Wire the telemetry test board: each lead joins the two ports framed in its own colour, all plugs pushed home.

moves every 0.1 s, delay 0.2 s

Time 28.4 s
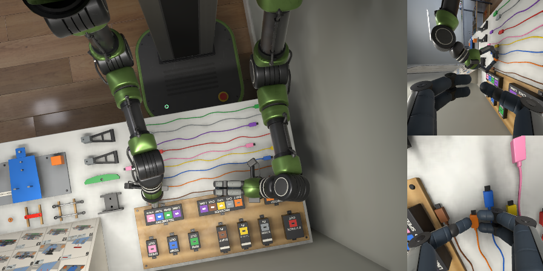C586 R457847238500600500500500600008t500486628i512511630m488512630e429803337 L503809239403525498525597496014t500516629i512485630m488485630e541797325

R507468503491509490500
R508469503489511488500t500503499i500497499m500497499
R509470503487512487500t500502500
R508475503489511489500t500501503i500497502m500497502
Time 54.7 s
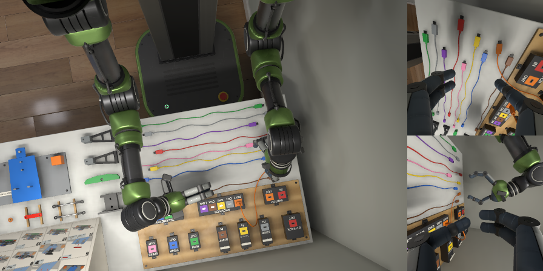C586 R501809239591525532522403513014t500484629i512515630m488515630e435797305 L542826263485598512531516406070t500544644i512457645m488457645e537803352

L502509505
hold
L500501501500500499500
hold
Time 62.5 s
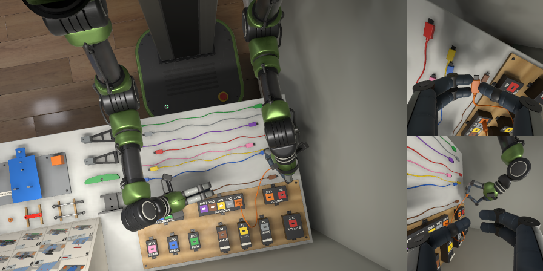C586 R501809239591525532522403513014t500484629i512515630m488515630e435797305 L552833255495599486551490415009t500514628i512488630m488488630e536803361

L465481494481489509500
R501500501 L461486493481489508500
R504501502 L460487493481489508500
R515504506 L459488493480489509500
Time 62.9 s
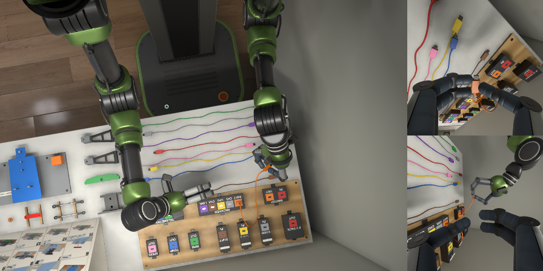C586 R501809239591525532522403513014t500484629i512515630m488515630e435797305 L542824253489592463563478426009t500514628i512488630m488488630e537802369

R527507511 L460489493481489509500
R533509513 L465491494483491508500
R531508513500501500500 L473492496487493506500
R521506509 L484495498492496504500
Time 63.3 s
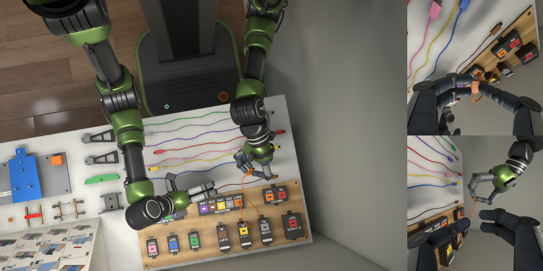C586 R505810240591525533522403513014t500484629i512515630m488515630e437797306 L529819250487581442575469441009t500514628i512488630m488488630e540802374

L492497499496498502500
hold
hold
hold
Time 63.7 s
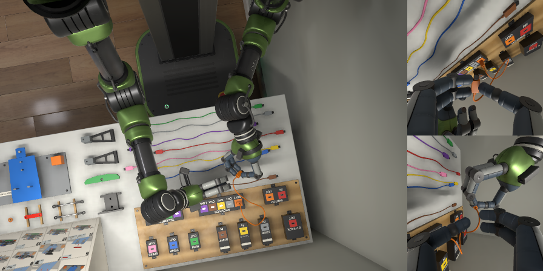C586 R513813243591525532522403513014t500484629i512515630m488515630e438797308 L522817248487573432580467450009t500514628i512488630m488488630e542801375

hold
hold
hold
hold
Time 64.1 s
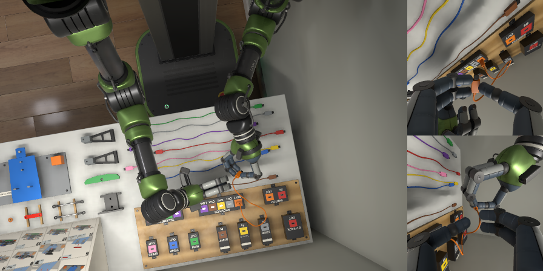C586 R513813243591525532522403513014t500484629i512515630m488515630e438797308 L522817248487572432580467450009t500514628i512488630m488488630e542801374

R507501503501499500500
R515503506503499501500
R522505509504499501500
R523506509504500502500
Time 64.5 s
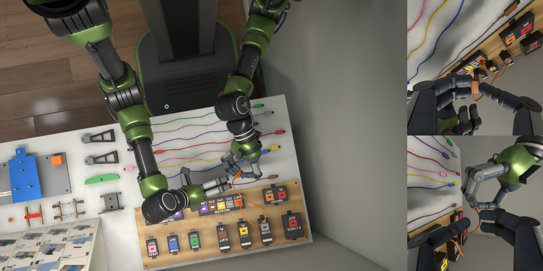C586 R514813244591525532522403512014t500484629i512515630m488515630e439797308 L522817248487572432580467450009t500514628i512488630m488488630e542801374

R521506509
R516504507
R510502505
Rm500500501
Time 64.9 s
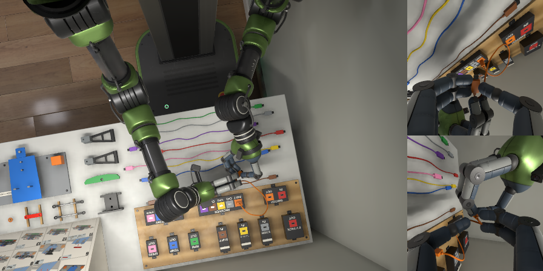C586 R522815246591525534524403508014t500484629i512515630m488515630e441797307 L522817248487572432580467450009t500514628i512488630m488488630e542801375

hold
Rt500504500i500496500m500496500
Rt500505500i500496501m500495500
Rt500505500i500496501m500495500
